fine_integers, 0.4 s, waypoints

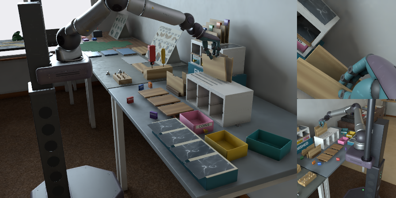R 731 -229 265, 20 -10 -98, 98 0 20, 1, tips 15 37 124, 24 53 126, 6 53 126, -10 43 56, -22 42 51. Base. Camera -106 -1519 630, 33 87 -36, 93 -36 -3
73107,-22895,26520,20780,20648,1007,79,1509,3691,12402,2423,5260,12553,615,5281,12566,-984,4350,5569,-2196,4169,5108,0,0,0

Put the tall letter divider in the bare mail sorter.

73202,-23707,25661,20159,19903,3281,0,1649,5383,11752,2150,4371,12248,515,4385,11968,-993,4374,5545,-2161,4174,5122,-3,3,2
